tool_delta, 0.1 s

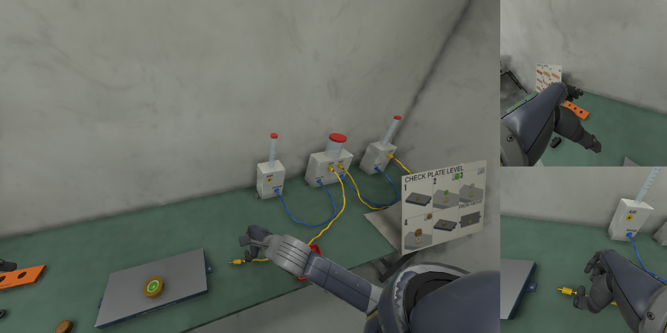R -14 578 308, -46 89 -1, 0 1 100, 16, tips 17 25 107, 17 69 108, 7 43 74, -10 40 66, -21 39 59. L -523 351 177, -2 87 49, 90 23 -37, 96, tips 15 12 123, 21 -106 124, 4 -106 125, -13 -107 122, -28 -104 102. Base. Camera 664, 0 61 80, 100 0 0

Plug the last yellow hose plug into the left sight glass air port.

R501487535503501490501t500499500i500500500m500500499r500500500l500500500 L500500500500500500500t500500500i500500500m500500500 B500500500
